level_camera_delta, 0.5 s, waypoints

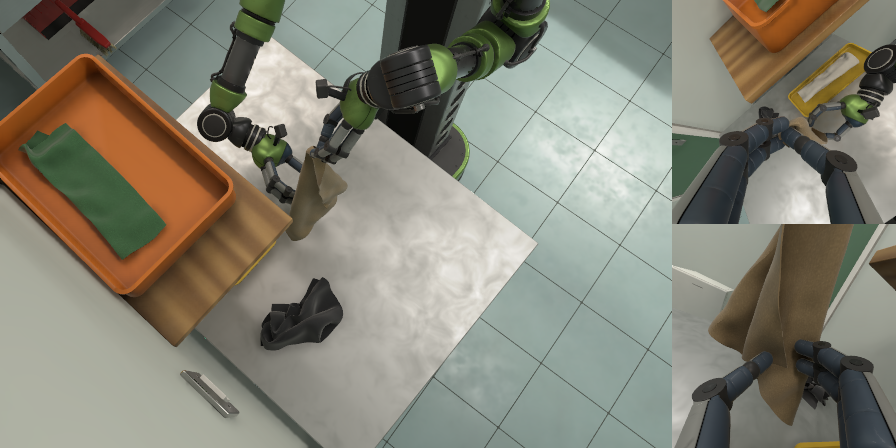R -78 1158 411, 57 -4 -82, -71 -53 -47, 24, tips 0 -21 145, 12 20 146, -12 20 146. L -28 938 410, -54 73 -41, -14 41 90, 0, tips 0 6 145, 12 -3 147, -12 -4 148. Base. Camera 2141, 0 96 28, 100 0 0

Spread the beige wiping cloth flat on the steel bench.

R500500500500500500501t500500500i500500500m500500500 Lt500475485i500520488m500522488
